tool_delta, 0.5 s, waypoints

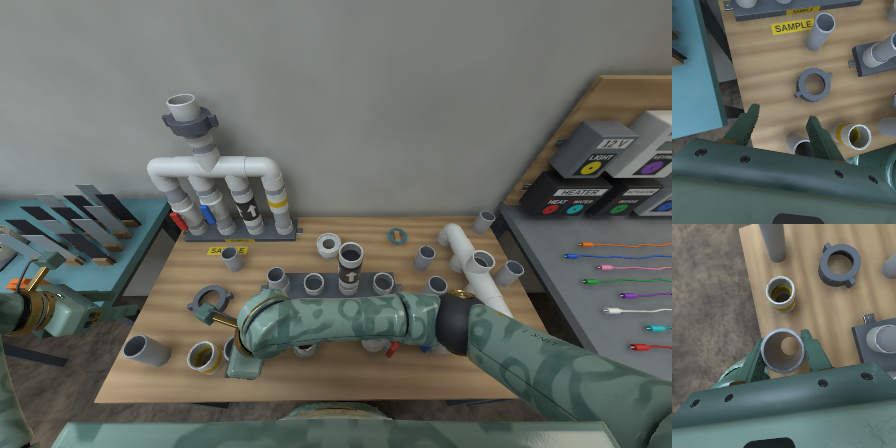R -196 528 113, -51 86 1, 2 0 100, 47. L -472 508 202, 21 87 45, 91 0 -42, 66. Base. Head 0 50. Camera 1396, 0 77 64, 100 0 0

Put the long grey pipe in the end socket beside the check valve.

R454578337479500538486 L500501500 B500500500
